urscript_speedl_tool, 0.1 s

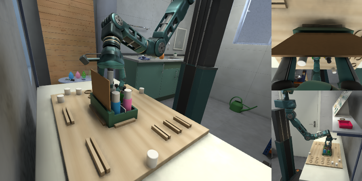R -79 179 447, 1 100 1, -11 -1 99, 25, tips 0 -22 154, 16 9 153, -18 11 152. Base. Camera 1158, 3 35 94, 100 -8 0

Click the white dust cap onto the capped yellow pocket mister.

speedl(in_tool([0.000, 0.000, 0.000, 0.00, 0.00, 0.00]), a=5)
rq_move(209)
set_thumb([0.000, -0.013, 0.006])
set_index([0.006, 0.014, 0.004])
set_middle([-0.011, 0.001, 0.001])
set_base([0.000, 0.000, 0.00])
